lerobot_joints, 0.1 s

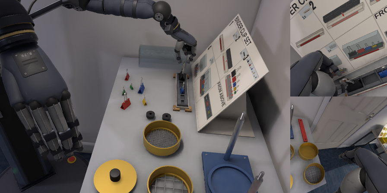R joints 77 13 -85 105 -139 95 -92, 507 43 1128, 0 0 -100, 100 0 0, 96, tips 15 -12 123, 21 106 124, 4 106 125, -13 107 122, -28 104 102. L joints -34 24 48 99 28 -53 22, 236 646 906, 3 0 -100, -58 -81 -2, 9, tips 15 -30 124, 15 -63 126, 6 -44 74, -10 -40 66, -21 -39 59. Torso joints 870. Base. Camera 824 -30 1436, -60 49 -64, 61 79 3
{"right_j1.pos": 77.0, "right_j2.pos": 13.3, "right_j3.pos": -85.0, "right_j4.pos": 105.4, "right_j5.pos": -138.8, "right_j6.pos": 94.7, "right_j7.pos": -92.4, "right_grip.pos": 100, "right_thumb_x.pos": 15.0, "right_thumb_y.pos": -12.0, "right_thumb_z.pos": 123.1, "right_index_x.pos": 21.1, "right_index_y.pos": 105.6, "right_index_z.pos": 124.2, "right_middle_x.pos": 4.0, "right_middle_y.pos": 106.3, "right_middle_z.pos": 125.3, "right_ring_x.pos": -12.5, "right_ring_y.pos": 106.7, "right_ring_z.pos": 121.6, "right_little_x.pos": -28.2, "right_little_y.pos": 104.4, "right_little_z.pos": 102.2, "left_j1.pos": -33.5, "left_j2.pos": 23.8, "left_j3.pos": 47.5, "left_j4.pos": 98.8, "left_j5.pos": 27.6, "left_j6.pos": -53.2, "left_j7.pos": 21.5, "left_grip.pos": 9, "left_thumb_x.pos": 14.8, "left_thumb_y.pos": -30.0, "left_thumb_z.pos": 124.4, "left_index_x.pos": 15.3, "left_index_y.pos": -63.3, "left_index_z.pos": 125.5, "left_middle_x.pos": 6.3, "left_middle_y.pos": -44.0, "left_middle_z.pos": 74.3, "left_ring_x.pos": -10.2, "left_ring_y.pos": -40.0, "left_ring_z.pos": 65.6, "left_little_x.pos": -21.1, "left_little_y.pos": -39.2, "left_little_z.pos": 59.3, "t1.pos": 870.3, "forward.pos": 0.0, "left.pos": 0.0, "turn_left.pos": 0.0}

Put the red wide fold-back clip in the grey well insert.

{"right_j1.pos": 77.0, "right_j2.pos": 13.5, "right_j3.pos": -85.0, "right_j4.pos": 105.5, "right_j5.pos": -138.8, "right_j6.pos": 94.7, "right_j7.pos": -92.4, "right_grip.pos": 100, "right_thumb_x.pos": 14.9, "right_thumb_y.pos": -12.0, "right_thumb_z.pos": 123.1, "right_index_x.pos": 21.1, "right_index_y.pos": 105.6, "right_index_z.pos": 124.3, "right_middle_x.pos": 3.9, "right_middle_y.pos": 106.3, "right_middle_z.pos": 125.3, "right_ring_x.pos": -12.6, "right_ring_y.pos": 106.7, "right_ring_z.pos": 121.6, "right_little_x.pos": -28.2, "right_little_y.pos": 104.3, "right_little_z.pos": 102.2, "left_j1.pos": -36.7, "left_j2.pos": 21.7, "left_j3.pos": 48.0, "left_j4.pos": 107.3, "left_j5.pos": 28.0, "left_j6.pos": -57.0, "left_j7.pos": 22.3, "left_grip.pos": 10, "left_thumb_x.pos": 14.9, "left_thumb_y.pos": -29.3, "left_thumb_z.pos": 124.4, "left_index_x.pos": 15.2, "left_index_y.pos": -64.2, "left_index_z.pos": 125.6, "left_middle_x.pos": 6.3, "left_middle_y.pos": -43.9, "left_middle_z.pos": 74.4, "left_ring_x.pos": -10.2, "left_ring_y.pos": -40.0, "left_ring_z.pos": 65.7, "left_little_x.pos": -21.2, "left_little_y.pos": -39.2, "left_little_z.pos": 58.9, "t1.pos": 870.2, "forward.pos": -0.1, "left.pos": 0.0, "turn_left.pos": 0.0}
